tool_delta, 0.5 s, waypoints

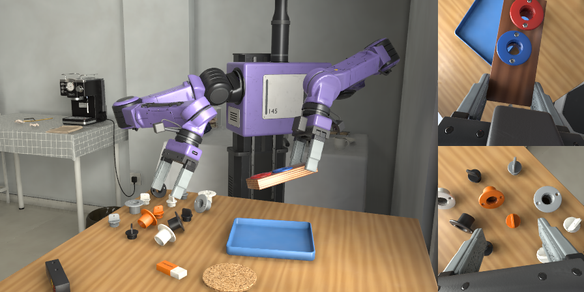R -130 334 1023, -38 87 -32, -64 0 77, 80. L 206 268 1003, -25 91 -34, -35 24 91, 63. Camera 406, 0 21 98, 100 0 0

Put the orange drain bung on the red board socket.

R502503503499501501500 L509486498496500521490
